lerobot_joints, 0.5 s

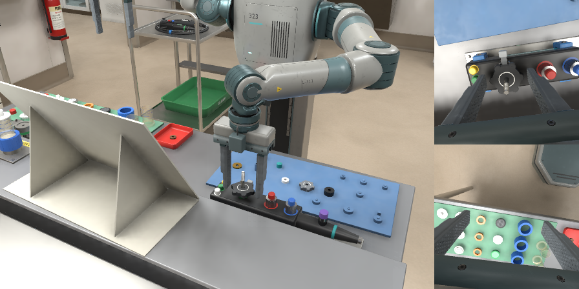R joints 23 114 -3 123 -60 95 -151, 344 -496 1131, 0 0 -100, 0 100 0, 128. L joints 92 24 -89 69 91 -92 43, 739 169 940, 0 0 -100, 2 100 0, 72. Torso joints 660. Base. Camera 1447 462 1520, -76 -39 -52, -45 89 -1
{"right_j1.pos": 22.6, "right_j2.pos": 113.6, "right_j3.pos": -2.5, "right_j4.pos": 123.1, "right_j5.pos": -60.0, "right_j6.pos": 95.0, "right_j7.pos": -150.8, "right_grip.pos": 100, "left_j1.pos": 91.7, "left_j2.pos": 24.0, "left_j3.pos": -89.1, "left_j4.pos": 68.7, "left_j5.pos": 90.9, "left_j6.pos": -92.1, "left_j7.pos": 43.3, "left_grip.pos": 57, "t1.pos": 660.4, "forward.pos": 0.0, "left.pos": 0.0, "turn_left.pos": 0.0}

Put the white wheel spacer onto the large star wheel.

{"right_j1.pos": 22.6, "right_j2.pos": 113.6, "right_j3.pos": -2.5, "right_j4.pos": 123.2, "right_j5.pos": -59.9, "right_j6.pos": 95.0, "right_j7.pos": -150.8, "right_grip.pos": 100, "left_j1.pos": 97.8, "left_j2.pos": 25.6, "left_j3.pos": -87.9, "left_j4.pos": 71.7, "left_j5.pos": 95.0, "left_j6.pos": -97.3, "left_j7.pos": 45.1, "left_grip.pos": 57, "t1.pos": 660.4, "forward.pos": -0.1, "left.pos": 0.1, "turn_left.pos": 0.0}
